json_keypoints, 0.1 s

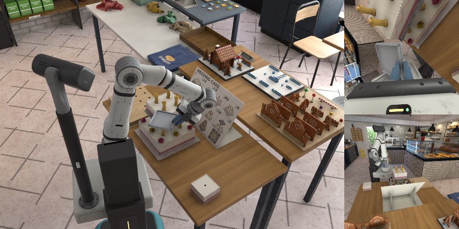R 123 -298 295, 33 53 -78, -42 -66 -63, 11. Base. Camera -964 11 1330, 73 -19 -66, -25 -97 1
{"arm": {"points": [82.7, -361.9, 388.1, 129.2, -287.8, 304.5, 116.4, -307.9, 285.2]}, "base": [0.0, 0.0, 0.000]}

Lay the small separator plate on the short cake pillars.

{"arm": {"points": [107.7, -334.0, 416.3, 163.3, -271.0, 330.0, 152.9, -282.5, 317.2]}, "base": [-0.1, 0.0, 0.000]}
